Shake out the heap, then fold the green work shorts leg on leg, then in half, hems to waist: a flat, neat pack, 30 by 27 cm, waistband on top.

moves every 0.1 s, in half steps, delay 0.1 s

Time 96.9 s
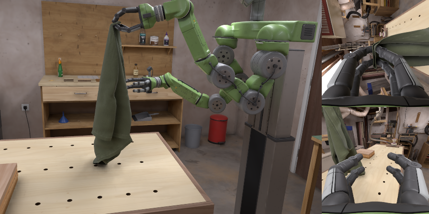C515 R464569612424503435435500576056t518464646i518536647m482536647r482464646e583594642 L457494535403526498526597500000t520504647i518490647m482492647r482508648e562540541

hold
hold
hold
hold
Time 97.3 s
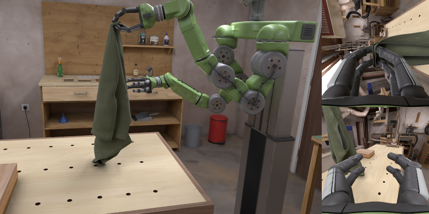C515 R464569612424503435435500576056t518464646i518536647m482536647r482464646e583594642 L457494535403526498526597500000t520504647i518490647m482492647r482508648e562540541

hold
hold
hold
hold
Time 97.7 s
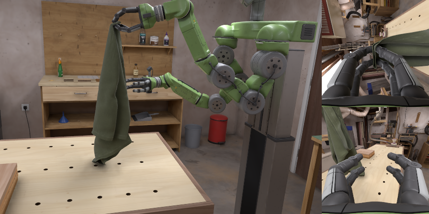C515 R464569612424503435435500576056t518464646i518536647m482536647r482464646e583594642 L457494535403526498526597500000t520504647i518490647m482492647r482508648e562540541

hold
hold
hold
hold
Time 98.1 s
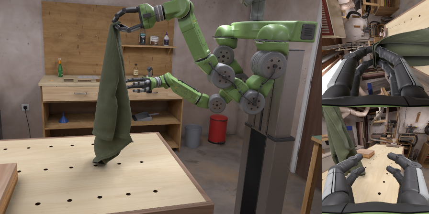C515 R464569612424503435435500576056t518464646i518536647m482536647r482464646e583594642 L457494535403526498526597500000t520504647i518490647m482492647r482508648e562540541

hold
hold
hold
hold
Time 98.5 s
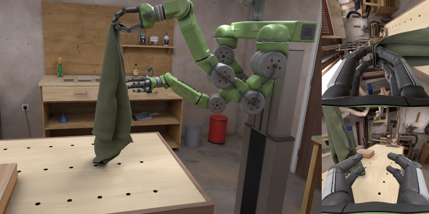C515 R464569612424503435435500576056t518464646i518536647m482536647r482464646e583594642 L457494535403526498526597500000t520504647i518490647m482492647r482508648e562540541

hold
hold
hold
hold
